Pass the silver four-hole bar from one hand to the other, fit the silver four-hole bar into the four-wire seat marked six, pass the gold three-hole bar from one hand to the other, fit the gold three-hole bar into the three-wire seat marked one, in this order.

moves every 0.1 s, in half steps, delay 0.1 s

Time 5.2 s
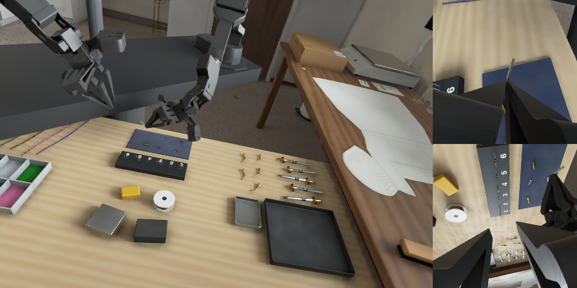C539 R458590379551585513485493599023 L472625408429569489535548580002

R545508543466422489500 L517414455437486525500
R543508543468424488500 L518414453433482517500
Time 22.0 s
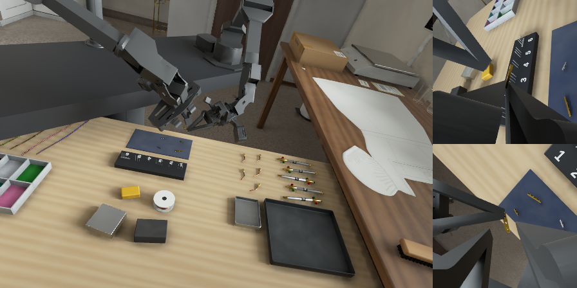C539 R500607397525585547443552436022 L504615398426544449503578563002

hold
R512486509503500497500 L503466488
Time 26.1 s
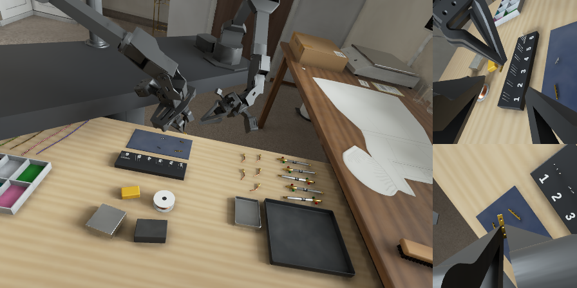C539 R499613394523594525458533415003 L513609406429544445497577564052

R514556432444454484500 L536452540501484503500
R510558457454460491500 L522462521499490502500
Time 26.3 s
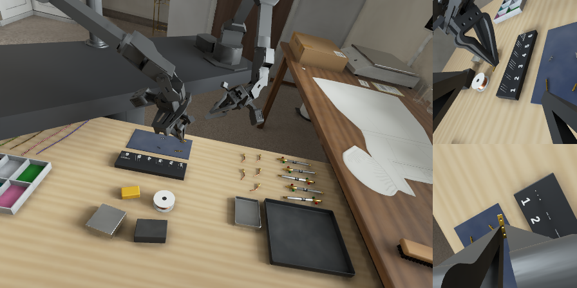C539 R500616387526596511471519406003 L518606411432545442494575566066

R508540480468470494500
hold
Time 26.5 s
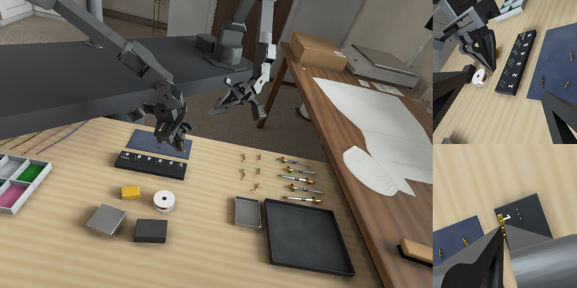C539 R500622382527596501482506402003 L520605414433546441491574567066

R507500505491488496500
hold
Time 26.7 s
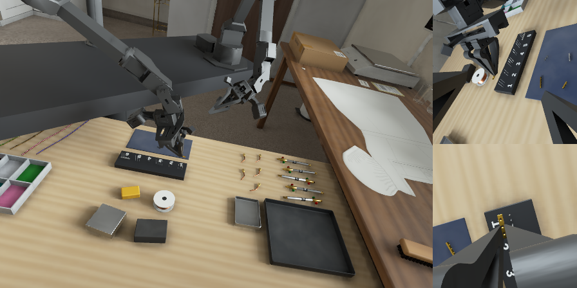C539 R500625381528596496488500401003 L520605415434546441491573567066

hold
R512492496500498496500
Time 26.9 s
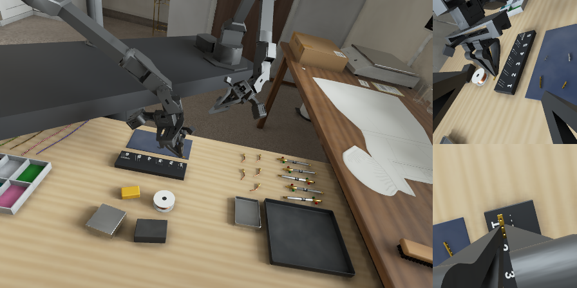C539 R500626381528596495489498401003 L520605415434546441491573567066

R519496490502500494500
R521500485500500494500
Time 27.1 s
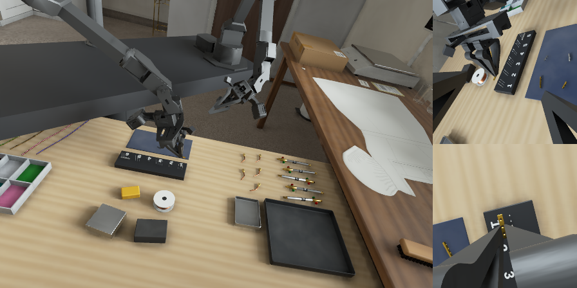C539 R500626381528596495490498401003 L520605415434546441491573567066

R523498481
R523494481498500493500
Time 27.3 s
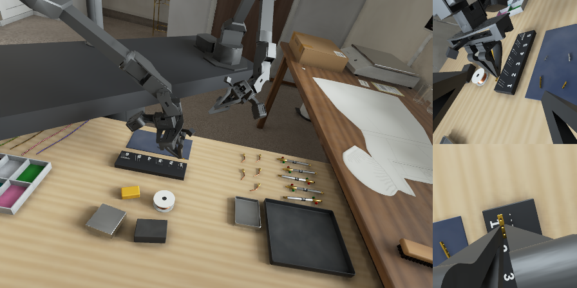C539 R500628381528596496490498400003 L520605415434546441491573567066

R521490485
hold
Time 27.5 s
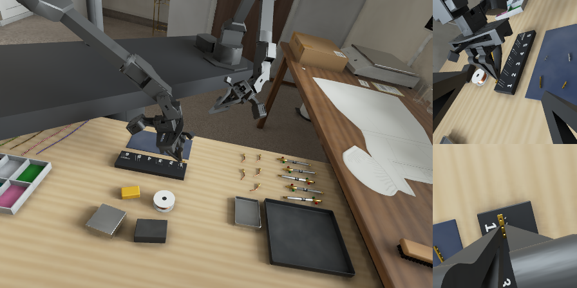C539 R500629379528596495490498401003 L520605415434546441491573567066

R518480492498500493500
hold
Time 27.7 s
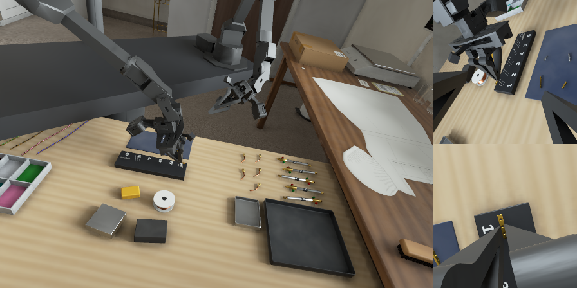C539 R501630379528596495490498400003 L520605415434546441491573567066

hold
R515474500500502494500
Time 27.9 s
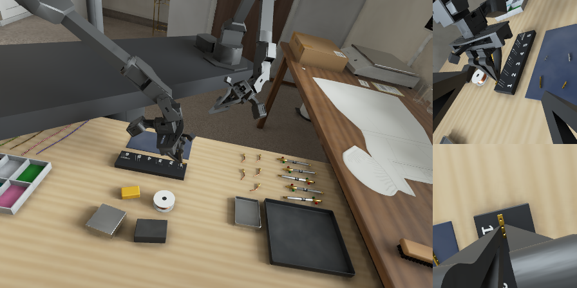C539 R501630379528596495491497400003 L520605415434546441491573567066

R512474503502504494500
R507484503503504497500
R504496501502504501500
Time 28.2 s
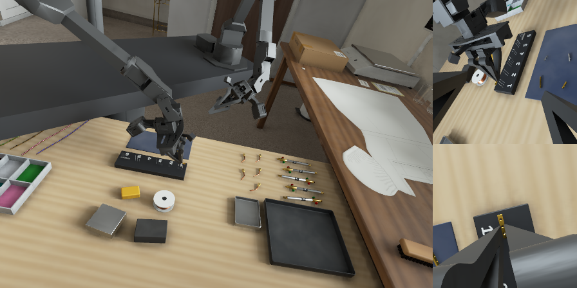C539 R501630378528596495490498401003 L520605415434546441491573567066

R502502501
R503504499
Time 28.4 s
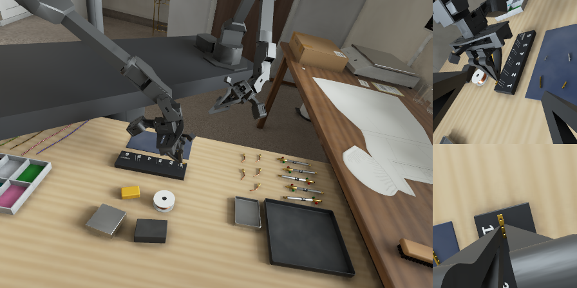C539 R501630379527596495489498401003 L520605415434546441491573567066

R508496501501500498500
hold
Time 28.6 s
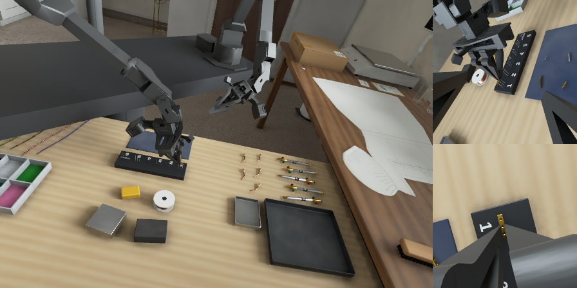C539 R500631379526596495489498401003 L520605415434546441491573567066

hold
R515472500500500494500
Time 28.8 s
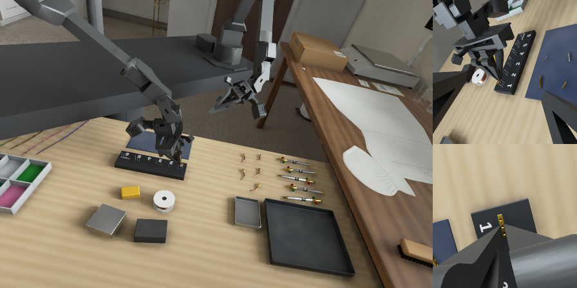C539 R500631379526596495489498401003 L520605415434546441491573567066

R522452498500500489500
R522448498
hold
R524448499499498487500
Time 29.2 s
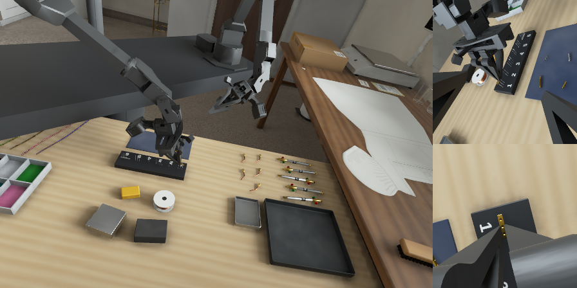C539 R500631379526596495489498401003 L520605415434546441491573567066

R522454498
R516472498499498491500
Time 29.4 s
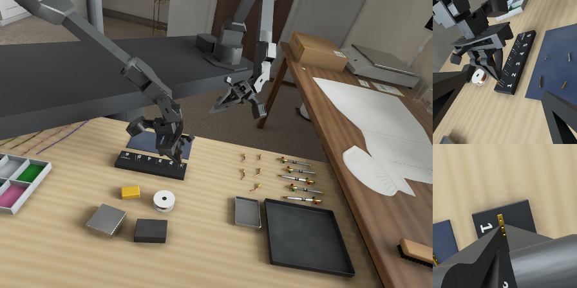C539 R500631379527596495489498401003 L520605415434546441491573567066

R507492498499498497500
R503498497
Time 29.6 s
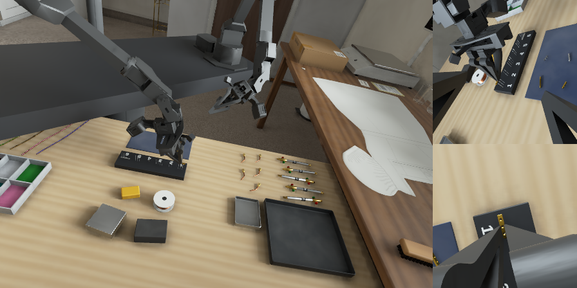C539 R501630379528596495489498401003 L520605415434546441491573567066

R503500499500498500500
R503498499
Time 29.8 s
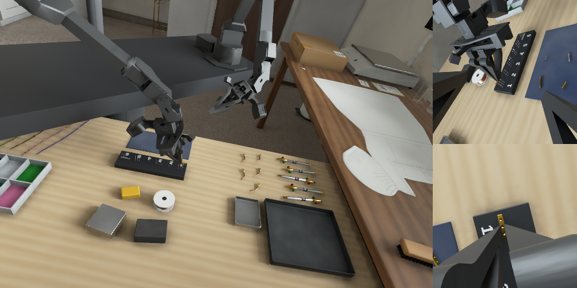C539 R501631379528596495489498401003 L520605415434546441491573567066

hold
hold
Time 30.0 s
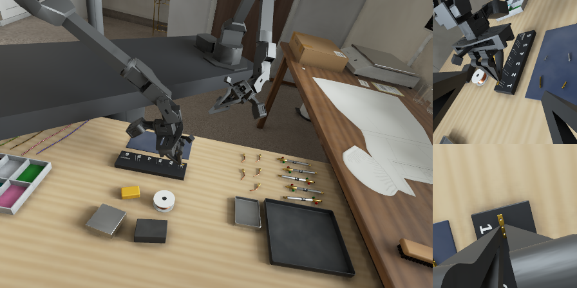C539 R500632379527596495490498401003 L520605415434546441491573567066

R507490498
hold
R511490498500500496500
